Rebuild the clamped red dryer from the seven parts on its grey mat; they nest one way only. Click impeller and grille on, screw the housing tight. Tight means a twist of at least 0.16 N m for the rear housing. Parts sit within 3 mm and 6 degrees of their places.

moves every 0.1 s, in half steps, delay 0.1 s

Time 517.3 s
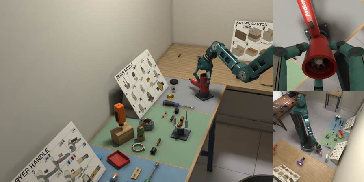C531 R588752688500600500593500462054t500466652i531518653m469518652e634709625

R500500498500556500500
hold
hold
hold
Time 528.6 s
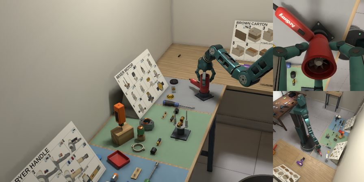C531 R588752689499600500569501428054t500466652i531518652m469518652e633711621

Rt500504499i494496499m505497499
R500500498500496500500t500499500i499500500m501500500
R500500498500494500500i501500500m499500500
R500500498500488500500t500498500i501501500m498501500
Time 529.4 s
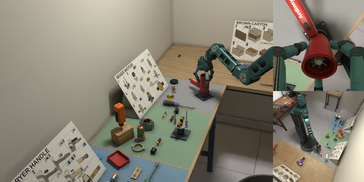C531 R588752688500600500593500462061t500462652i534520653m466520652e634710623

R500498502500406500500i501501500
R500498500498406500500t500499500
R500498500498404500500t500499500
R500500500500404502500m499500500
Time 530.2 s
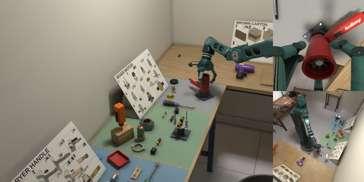C531 R588752688500600501554500584065t500459652i536521653m465520652e627687643

hold
R502500500
hold
hold
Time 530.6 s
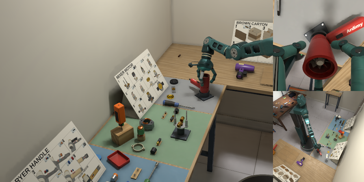C531 R588752688500600500552500586065t500459652i536521653m465520652e626684645

R500502502
hold
hold
hold
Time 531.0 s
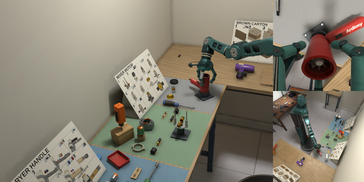C531 R588752688500600500552500585065t500459652i536521653m465520652e626683645

R500500500500502500500t500504500i495497500m504498500
R500500500500504500500
R500500500500506500500t500504500i495497500m504498500
R500500500502512500500t500504500i495497500m504498500
R500500500502542500500t500504500i499500500m499500500
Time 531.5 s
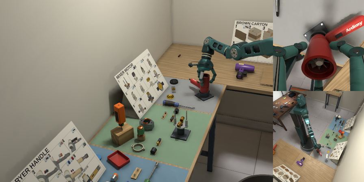C531 R588752688500600500554500584058t500463652i532519653m467519652e626684645

R500500500500576500500t500504500
R500500500500592500500t500502500i495497499m505497499
R500502500500596500500t500505499i490494497m509495498
R500502500500596500500t500508497i486492495m513493496
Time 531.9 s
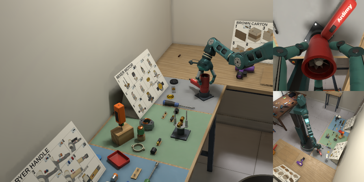C531 R588752688500600500587499550056t500465653i532518653m467519652e631697637

R500502498500596500500
R500502498500596500500
R500500498502594500500i488493496m511494497
R500500498502594500500
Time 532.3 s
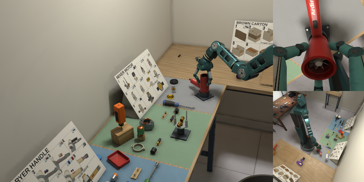C531 R588753689500600500598499480053t500466652i530517652m469518652e634707627

R500500498500588500500
R498500498500556500500
R498500498502520500500
hold
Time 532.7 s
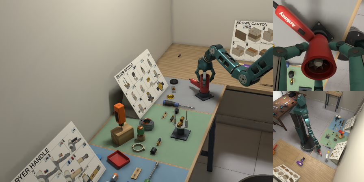C531 R588753689500600500570500429054t500466652i530518652m469518652e633711621

hold
Rt500505499i491495497m508496498
R498500498500496500500t500502499i497498499m503498499
R498500498500494500500t500499500i501500500m499500500
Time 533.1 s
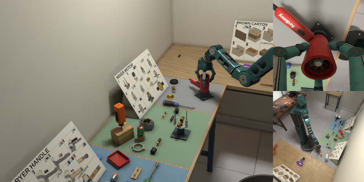C531 R588753689500600501569501428054t500466652i531518653m469518652e633711621

R500500498498488500500t500499500m499501500
R500500498498456498500t500498500i501501500m498501500
R500500500500422500500t500498500i501501500m497501500
R500500500500408500500t500496500i503502500m497502500
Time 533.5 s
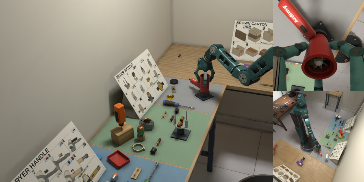C531 R588753688501600500585499447059t500463652i533519653m467519652e634711622

R500500502500406500500t500497500m498501500
R500500502500404502500
R500500500500404502500t500499500
R502498500500406500500t500499500
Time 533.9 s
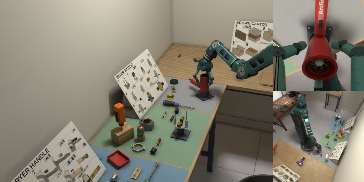C531 R588753688500600501599500515064t500460652i535520653m465520652e634704630

R502498500500406500500
R500498502498410500500
R498500502498416500500t500499500
R498498500500442500500
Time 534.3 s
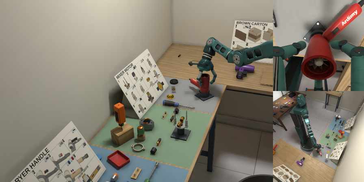C531 R588753688500600500567500575065t500460652i536521653m465520652e629691641

R500500498500476500500
hold
hold
hold
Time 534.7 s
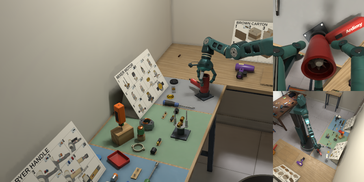C531 R588753688500600500552500586065t500459652i536521653m465520652e626683645

R500500500
Rt500503500i496498499m503498500
R500500498500502500500t500504500i495497499m504498500
R500500498500504500500i495497500
R500500500500506500500t500504500i496498500m504498500
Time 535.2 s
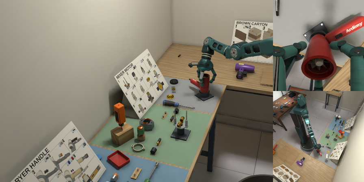C531 R588753688500600500553500585059t500462652i532519652m467519652e626683645

R500500500500518500500t500504500i501500500m499500500
R500500500500550500500t500504500
R500502500500580500500t500501500i497498499m503499499
R500500500500594500500t500503499i492496498m508496498
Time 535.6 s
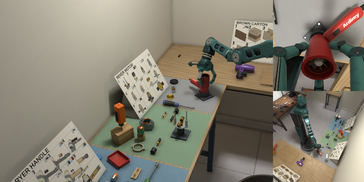C531 R588753688500600500573500568057t500465652i532519652m467519652e628689642

R500500500500596500500t500507498i488493497m512493497
R500500500502596500500t500508498i488493497
R500500500502594500500
R500500498500594500500
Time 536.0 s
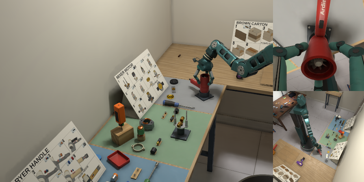C531 R588753689500600500600500503054t500465652i531518652m469518652e633703631

R500500498500596500500
R500500500500596500500m510494497
R498500500502582500500
R498500500502548500500
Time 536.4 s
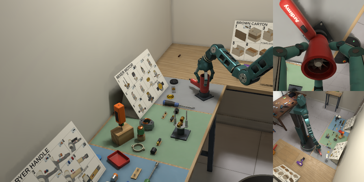C531 R588753689500600500578500437054t500465652i531518652m469518652e634710623

hold
hold
R498500500500496500500i490493497m509494497
R498500500500494500500t500503499i495497499m504497499
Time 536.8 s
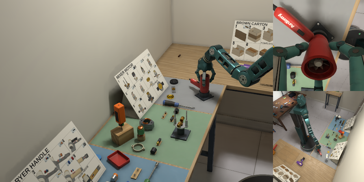C531 R588753689500600500569500428054t500466652i531518652m469518652e633711621

R500500500500494500500t500499500i501500500m499500500
R500500500500488500500
R500500498500458500500t500498500i501501500m499501500
R500500498498424500500t500498500i501501500m498501500
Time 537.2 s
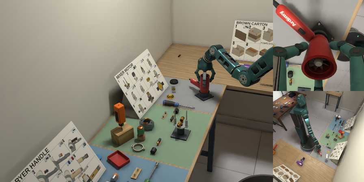C531 R588753689500600500576500435057t500464652i533519653m468519652e633711621

R500500500500408500500t500496500i503502500m497502500
R500500500500404500500t500496500
R500500500500404500500
R500500502500404500500
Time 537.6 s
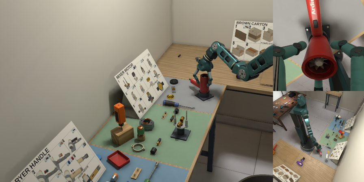C531 R588753688501600501600500497064t500460652i535520653m465520652e634707628

R500500500498406500500
R500498500498406500500
R500498500500410500500
R500500500500416500500
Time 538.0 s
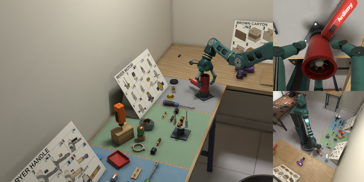C531 R588753688500600500578499563065t500459652i536521653m465520652e631695638

R500500500498442500500
R500498500498476500500
R500500498500496500500
R500500498
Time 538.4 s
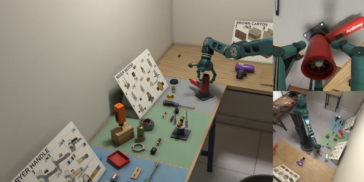C531 R588753688500600500552500586065t500459652i536521653m465520652e626683645

hold
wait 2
Rt500503500i496498500m503498500
Rt500505500i495497500m504498500
Rm504498500
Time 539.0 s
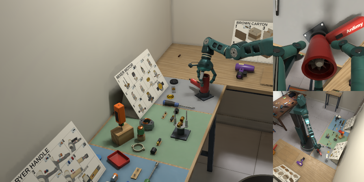C531 R588753688500600500552500585064t500460652i535520653m465520652e626683645

Rt500504500i495497500m504498500
Rt500504500i499500500m499500500
Rt500504500
R500500500500510500500t500503499i494497498m505497498
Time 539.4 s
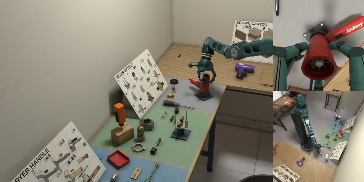C531 R588753688500600500552500585057t500465652i532518653m467519653e626683645

R500500502500544500500t500507498i487493496m513493497
R500500502500576500500t500512496i481489493m518490494
R500500500502590500500m518490494
R500500500502594500500t500512496
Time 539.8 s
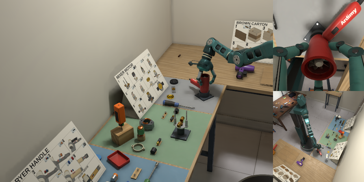C531 R588753688500600500581500559053t500466652i530517652m468518652e629692640

R500500500500598502500
R500500500500598502500
R500500498500596500500
R500500498500596500500
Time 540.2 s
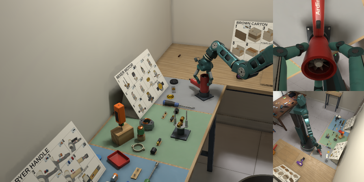C531 R588753689500600500600500490053t500467652i530517652m469518652e634705630

R500500498500598500500
R500498498502592500500
R500498498502558500500
hold
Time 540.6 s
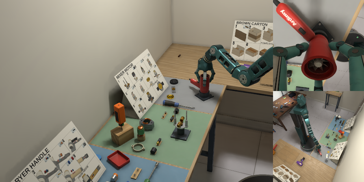C531 R588753689499600500570501428053t500467652i530517652m469518652e634712621

hold
hold
R498498498500498498500t500506498i491495497m509495497
R498498498500496500500t500501500i499500500m501500500
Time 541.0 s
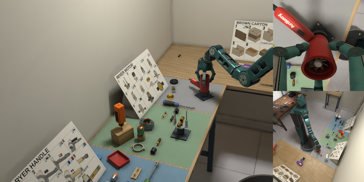C531 R588753689500600500569501428053t500467652i530517652m469518652e633711620

R500498498500494500500t500499500i501500500m499500500
R500500498500486500500t500498500i501500500m499501500
R500500498500452500500t500498500i501501500m498501500
R500500498498414500500t500497500i502501500m498501500
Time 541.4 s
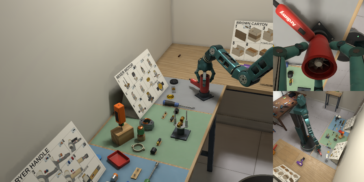C531 R588753688500600500581500441058t500464652i533519653m467519652e634711622

R500500500500396500500t500496500i503502500m497501500
R500500502500392500500t500497500
R500500502500392500500
R500498502500400500500t500499500
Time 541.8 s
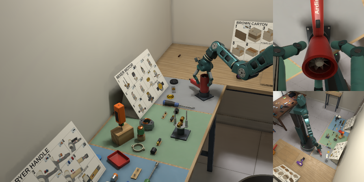C531 R588753688500600501600499507064t500460652i535520653m465520652e634706629

R500498500498438502500t500499500
R500498498498478502500
R502500500500496500500t500499500
hold
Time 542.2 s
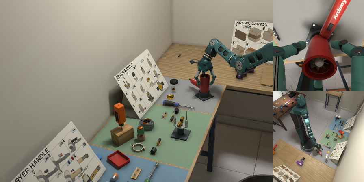C531 R588753688499600500590501544065t500459652i536521653m465520652e632698636

R500500500
hold
hold
hold
R500500498
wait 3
Rt500505500i495497499m504498500
hold
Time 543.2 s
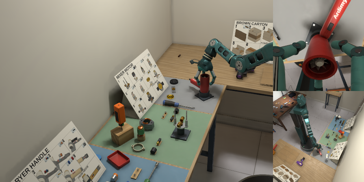C531 R588753688500600500590500544066t500459652i536521653m465520652e632698636

Ri495497500m504498500
Rt500505500i500500501m504498500
Ri501500500m500500501
Rt500505500m499500500
Rt500502499i494496498m505497498
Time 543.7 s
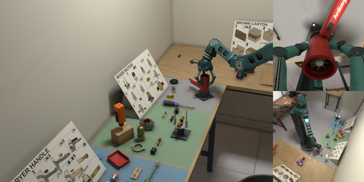C531 R588753688500600500590500544057t500466653i533519653m467519653e632698636

Rt500507498i487493497m512493496
Rt500512496i482489494m518490494
Rm518490494
R500500500500518500500t500512496
R500500500500552500500
R500500500500576500500
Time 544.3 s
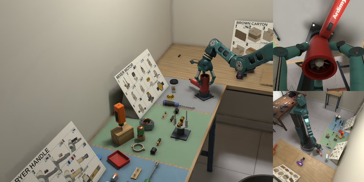C531 R588753688500600500592500539053t500467652i531518652m469518652e632699635

R500500500500584500500
R500500500500584500500
R500500498500584500500
R500498498500586500500
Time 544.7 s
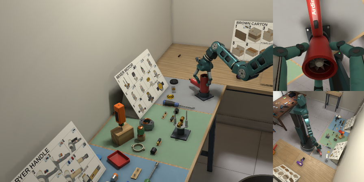C531 R588753688500600500598500481053t500467652i531518652m469518652e634707627

R500500498500586500500
R502500500502568500500
R500500500502534500500
hold
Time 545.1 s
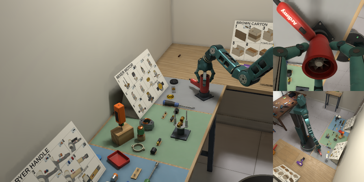C531 R588753688499600500573501431053t500467652i532518652m470517652e634711621

R500500500500504498500i482490494m514492495
hold
hold
Rt500509498i484491496m511493497
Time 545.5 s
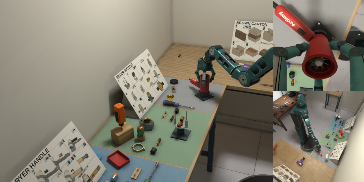C531 R588753688500600500571500429053t500467652i532518652m471517652e633711620

Rt500495503i498499502m498501503
Rt500472505i517510504m477513505
Rt500462503i536521501m467519503
Rt500459498i535520499m463522498
R500500500i523514496m474515495
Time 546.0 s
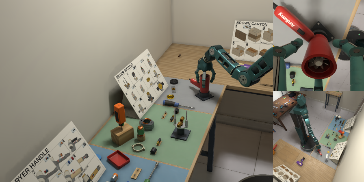C531 R588753688500600500570500428094t500443657i547527657m453527657e633711620

Rt500487497i512507497
Rt500494498i506504498
Rt500496499
Rt500497499
